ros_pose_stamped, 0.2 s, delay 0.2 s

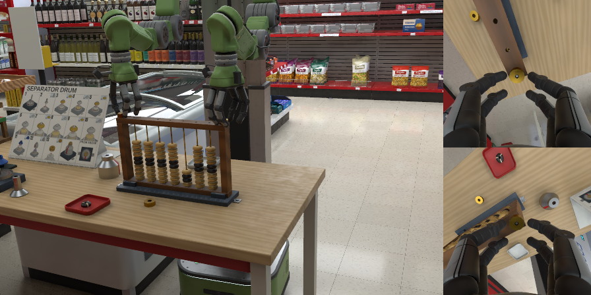R 587 -125 1048, 0 0 -100, -56 -83 0, 35, tips 19 -25 147, 18 25 147, -18 25 147, -18 -25 147. L 636 221 1047, 0 -1 -100, -89 46 -1, 34, tips 18 25 146, 18 -25 146, -18 -25 146, -18 24 146. Base. Camera 1823 639 1372, -89 -33 -31, -33 94 -5
right_pose: {position: {x: 0.5872, y: -0.1250, z: 1.0478}, orientation: {x: 0.957, y: -0.291, z: -0.002, w: 0.001}}
right_gripper: {position: 0.0345}
right_thumb: {thumb_x: 0.0187, thumb_y: -0.0251, thumb_z: 0.1465}
right_index: {index_x: 0.0184, index_y: 0.0254, index_z: 0.1466}
right_middle: {middle_x: -0.0184, middle_y: 0.0251, middle_z: 0.1466}
right_ring: {ring_x: -0.0184, ring_y: -0.0247, ring_z: 0.1468}
left_pose: {position: {x: 0.6359, y: 0.2208, z: 1.0468}, orientation: {x: -0.521, y: 0.853, z: -0.004, w: 0.000}}
left_gripper: {position: 0.0341}
left_thumb: {thumb_x: 0.0184, thumb_y: 0.0250, thumb_z: 0.1463}
left_index: {index_x: 0.0184, index_y: -0.0251, index_z: 0.1464}
left_middle: {middle_x: -0.0184, middle_y: -0.0249, middle_z: 0.1464}
left_ring: {ring_x: -0.0184, ring_y: 0.0243, ring_z: 0.1463}
base: {forward: 0.0000, left: 0.0000, turn_left: 0.000}

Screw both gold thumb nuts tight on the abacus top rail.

right_pose: {position: {x: 0.5839, y: -0.1401, z: 1.0476}, orientation: {x: 0.991, y: 0.131, z: -0.001, w: 0.002}}
right_gripper: {position: 0.0261}
right_thumb: {thumb_x: 0.0187, thumb_y: -0.0198, thumb_z: 0.1455}
right_index: {index_x: 0.0184, index_y: 0.0178, index_z: 0.1452}
right_middle: {middle_x: -0.0184, middle_y: 0.0176, middle_z: 0.1451}
right_ring: {ring_x: -0.0184, ring_y: -0.0167, ring_z: 0.1453}
left_pose: {position: {x: 0.6207, y: 0.2214, z: 1.0460}, orientation: {x: -0.826, y: 0.563, z: -0.001, w: -0.001}}
left_gripper: {position: 0.0249}
left_thumb: {thumb_x: 0.0184, thumb_y: 0.0188, thumb_z: 0.1463}
left_index: {index_x: 0.0184, index_y: -0.0194, index_z: 0.1454}
left_middle: {middle_x: -0.0184, middle_y: -0.0192, middle_z: 0.1454}
left_ring: {ring_x: -0.0184, ring_y: 0.0187, ring_z: 0.1453}
base: {forward: 0.0001, left: 0.0000, turn_left: 0.000}
